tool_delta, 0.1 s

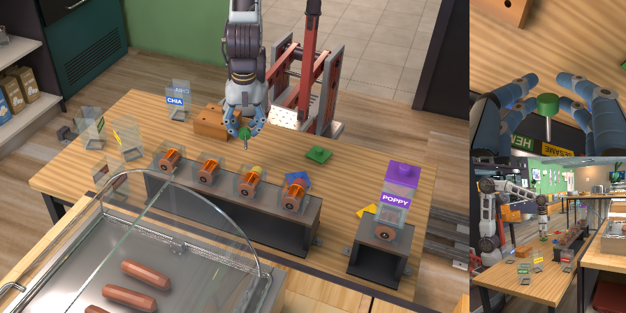R 16 746 986, 1 100 2, 100 -1 4, 22, tips 18 -19 146, 18 19 146, -18 21 147, -18 -21 147. Base. Camera 865, -1 65 76, 100 1 0

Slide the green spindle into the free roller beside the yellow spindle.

R491493495499503520501t500500500i500500500m500481493r500520493
